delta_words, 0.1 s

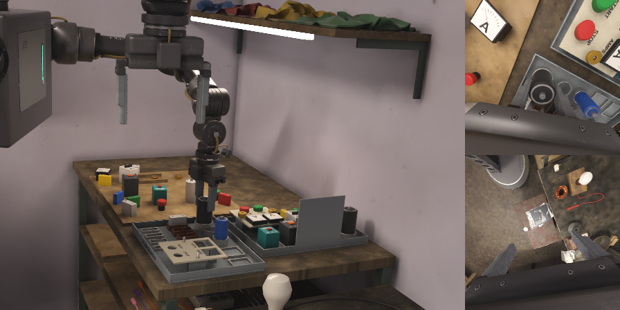R -96 179 910, 1 100 0, 95 -1 30, 110. L -39 552 1579, 0 100 0, 63 0 -78, 44. Camera 628, 2 25 97, 100 -7 0

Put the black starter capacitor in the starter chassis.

R right 5 down 1 away 1 tipaway 0 L left 1 down 21 away 1 tipaway 0 close 12
